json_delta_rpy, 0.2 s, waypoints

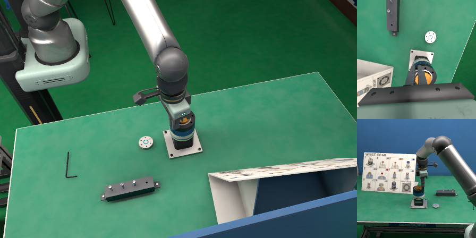R 385 -462 147, 0 0 -100, -22 97 0, 6. Camera 291 -962 827, 13 60 -79, 97 -23 -2

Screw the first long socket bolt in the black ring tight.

{"arm": {"position": {"x": 0.5, "y": -0.8, "z": 0.0}, "rotation": {"roll": 0.0, "pitch": 0.0, "yaw": 9.5}, "grip": 0.19}}
